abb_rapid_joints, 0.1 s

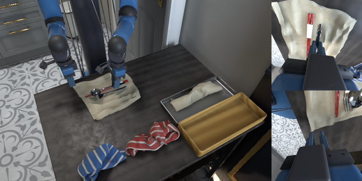R joints 7 -12 122 0 -110 -97, 350 -250 55, 0 0 -100, 100 -1 0, 21. L joints -34 16 88 6 -100 125, 456 -65 46, 0 -12 -99, 100 -1 1, 9. Torso joints 650. Base. Camera 1106 -290 790, -58 30 -76, 46 89 -1
T_ROB_R: MoveAbsJ [7.1,-11.9,122.5,-0.2,-110.4,-96.8], vmax, fine, tool0;
T_ROB_R: g_MoveTo 21.0;
T_ROB_L: MoveAbsJ [-34.0,16.0,88.2,5.7,-100.0,124.8], vmax, fine, tool0;
T_ROB_L: g_MoveTo 9.2;
Set_torso [650.0];
Set_base [0.0,0.0,0.0];

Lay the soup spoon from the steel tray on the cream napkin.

T_ROB_L: MoveAbsJ [-34.2,15.8,87.5,5.8,-99.1,124.8], vmax, fine, tool0;
T_ROB_L: g_MoveTo 6.1;
Set_base [0.0,0.1,0.0];
